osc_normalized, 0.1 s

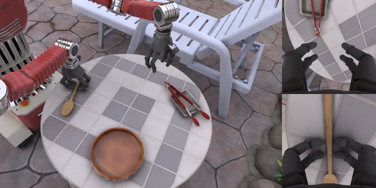R 418 123 358, 0 0 -100, 87 50 0, 26, tips 18 -21 131, 18 21 130, -18 21 131, -18 -21 131. L 715 369 516, 7 -3 -100, -32 -95 0, 61, tips 18 39 147, 18 -38 147, -18 -38 147, -18 38 147. Camera 985 -224 1092, -31 55 -78, 81 58 8

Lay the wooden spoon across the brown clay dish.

[0.000, 0.000, 0.000, 0.000, 0.000, 0.000, 0.65, 0.000, 0.016, 0.000, 0.000, -0.016, -0.003, 0.000, -0.018, -0.002, 0.000, 0.016, 0.000, 0.000, 0.000, 0.000, 0.000, 0.000, 0.000, 0.03, 0.000, 0.000, 0.000, 0.000, 0.000, 0.000, 0.000, 0.000, 0.000, 0.000, 0.000, 0.000]
